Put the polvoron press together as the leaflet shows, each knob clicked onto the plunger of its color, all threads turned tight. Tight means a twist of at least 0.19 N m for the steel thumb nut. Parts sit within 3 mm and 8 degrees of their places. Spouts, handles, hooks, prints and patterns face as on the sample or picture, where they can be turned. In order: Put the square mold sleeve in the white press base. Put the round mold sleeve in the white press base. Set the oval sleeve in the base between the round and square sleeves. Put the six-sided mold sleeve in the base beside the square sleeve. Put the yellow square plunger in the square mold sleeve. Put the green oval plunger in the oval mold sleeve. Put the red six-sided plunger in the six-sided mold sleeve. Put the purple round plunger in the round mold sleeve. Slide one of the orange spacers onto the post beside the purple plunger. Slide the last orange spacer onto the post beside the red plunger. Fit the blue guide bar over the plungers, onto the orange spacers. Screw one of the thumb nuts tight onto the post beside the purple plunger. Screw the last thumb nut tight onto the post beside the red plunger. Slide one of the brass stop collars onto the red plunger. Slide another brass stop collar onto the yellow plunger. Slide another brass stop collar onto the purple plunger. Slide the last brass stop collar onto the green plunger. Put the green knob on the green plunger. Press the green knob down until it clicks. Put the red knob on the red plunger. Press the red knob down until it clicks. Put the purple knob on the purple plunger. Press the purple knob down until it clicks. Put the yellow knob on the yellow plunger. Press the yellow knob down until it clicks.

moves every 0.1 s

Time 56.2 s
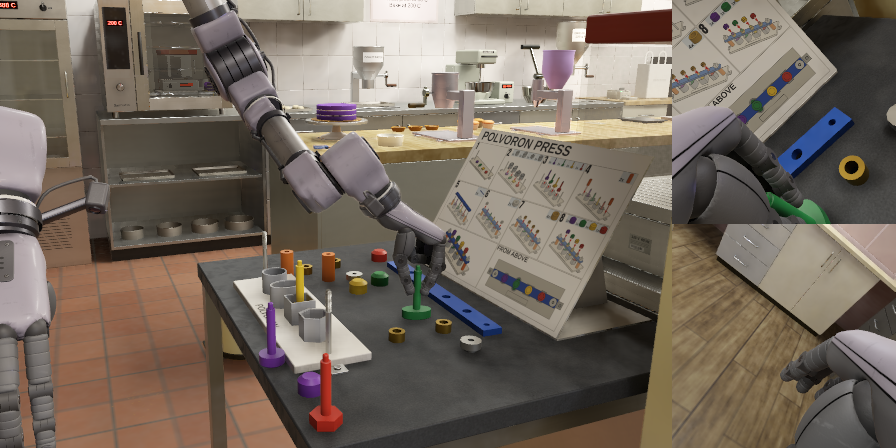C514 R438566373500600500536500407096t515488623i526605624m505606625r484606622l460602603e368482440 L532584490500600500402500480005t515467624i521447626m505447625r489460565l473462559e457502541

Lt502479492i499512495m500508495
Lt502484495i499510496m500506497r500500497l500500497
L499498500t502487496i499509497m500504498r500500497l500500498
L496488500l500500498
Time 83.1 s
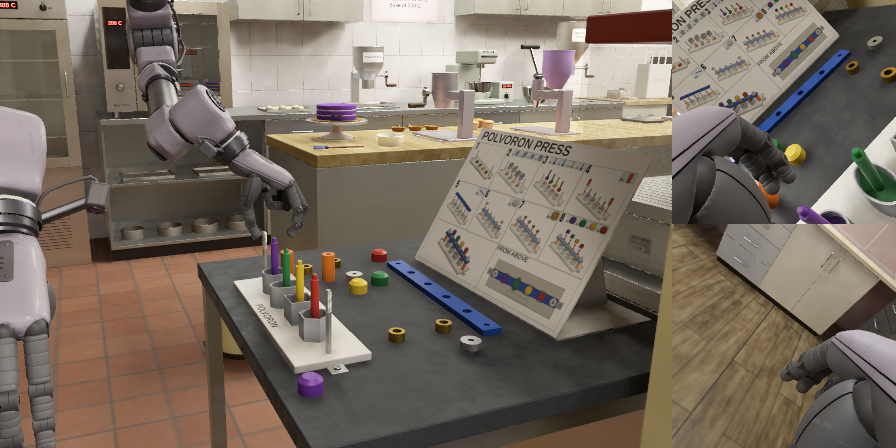C514 R438566373500600500536500407096t515488623i526605624m505606625r484606622l460602603e368482440 L474567513503600499401503487043t515482624i523424625m505424625r489460566l473462559e412489579

L505496534500487502500
L506502541500484502500
L506508542501484501500
L505519536501486501500
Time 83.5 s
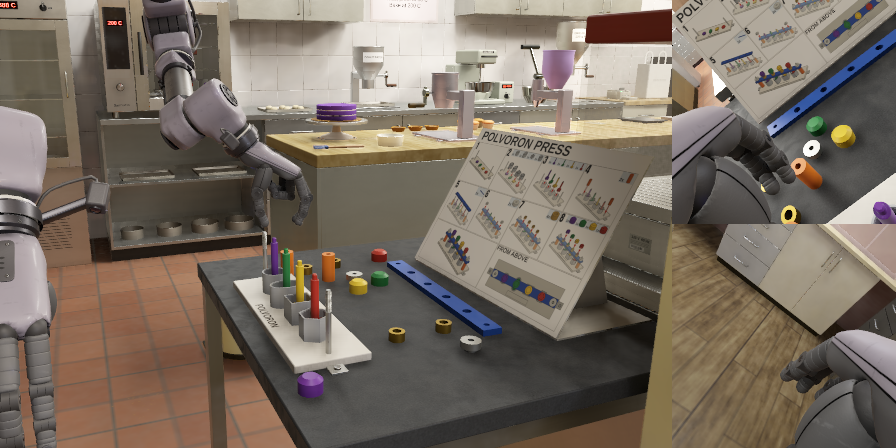C514 R438566373500600500536500407096t515488623i526605624m505606625r484606622l460602603e368482440 L476566530501600499406501466043t515482624i523424625m505424625r489460566l473462559e419482587

L504528528501489501500
L502530515500494501500
L501525506500497500500
L500514502
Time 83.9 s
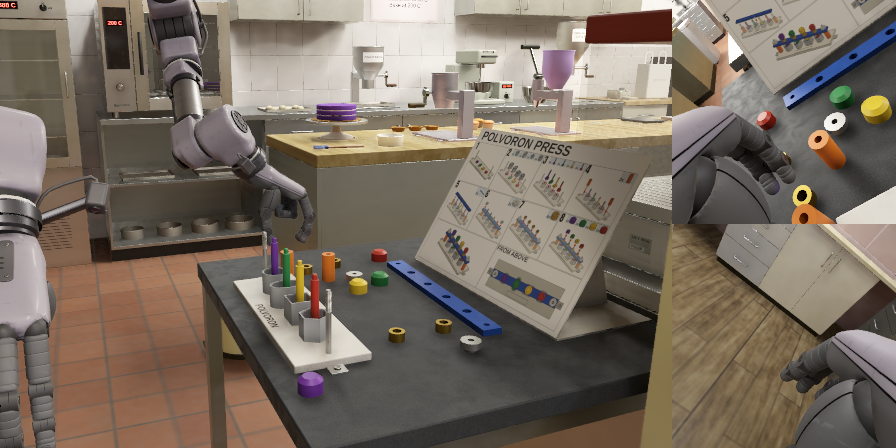C514 R438566373500600500536500407096t515488623i526605624m505606625r484606622l460602603e368482440 L478578538500600500411500455043t515482624i523424625m505424625r489460566l473462559e421484585

hold
hold
L500507500t500498500i500501500
L500515500t500495500i500504500m500504500
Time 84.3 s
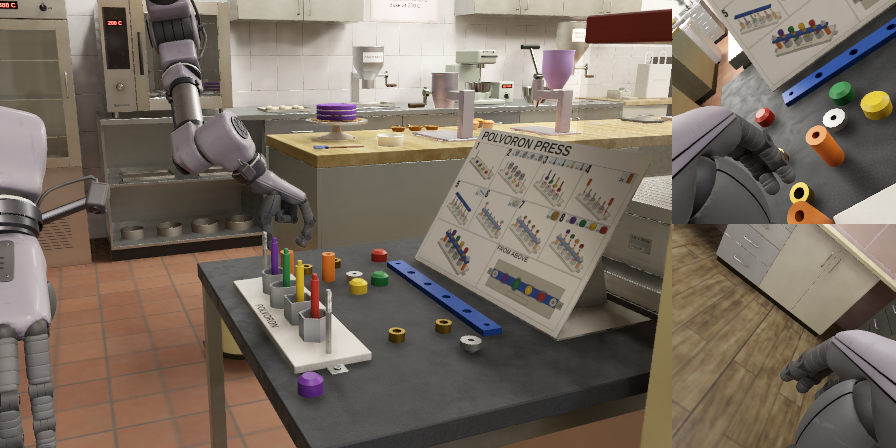C514 R438566373500600500536500407096t515488623i526605624m505606625r484606622l460602603e368482440 L478580538500600500411500455043t515482624i523424625m505424625r489460566l473462559e421485584

L500517500t500494500i500505500m500505500
L500514500i500505500
L500510500t500496500i500505500m500505500
L500507499t500496500i500505500m500505500
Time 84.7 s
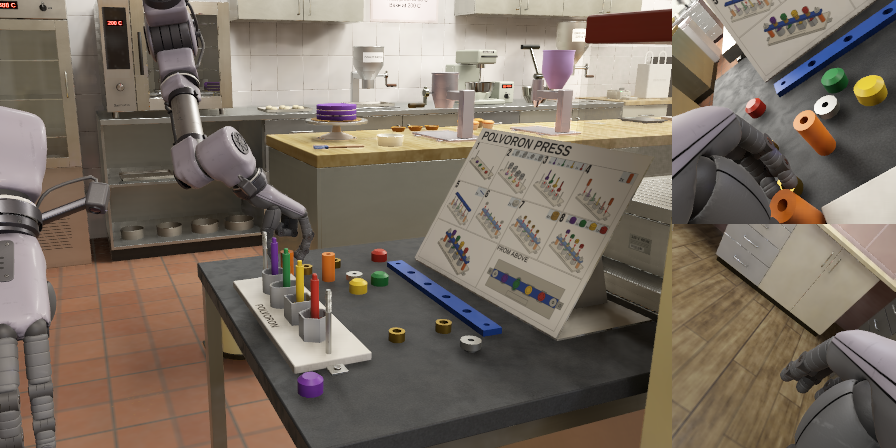C514 R438566373500600500536500407096t515488623i526605624m505606625r484606622l460602603e368482440 L478586538500600500411500455031t515476624i523430625m505430625r489460566l473462559e420488581

L500504500i500505500m500505500
Lt500496500i499505500m500505500
Lt500496500i499505500m500505500
Lt500496500i499506500m500505500
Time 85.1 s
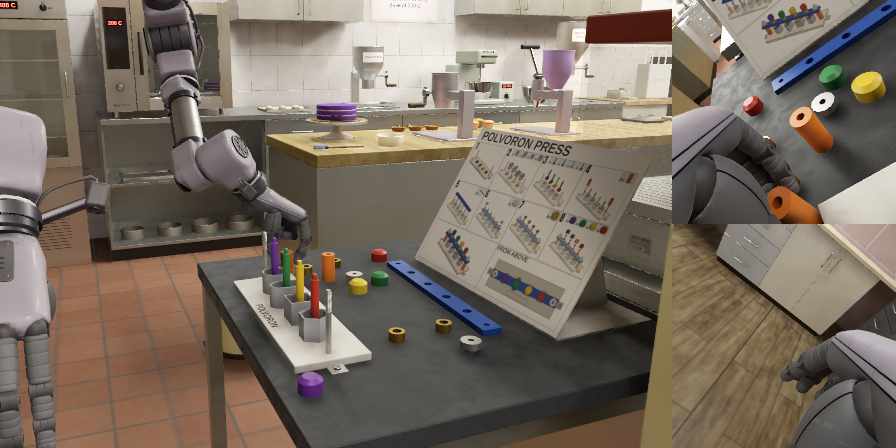C514 R438566373500600500536500407096t515488623i526605624m505606625r484606622l460602603e368482440 L478587538500600500411500455020t515472624i522436626m505436625r489460566l473462559e420489581

Lt500498500i500504500m500505500
Lt501501500i500500499m500505500
Lt501498500i500502499m500501500
Lt501490498i499506499m500502499l500500499
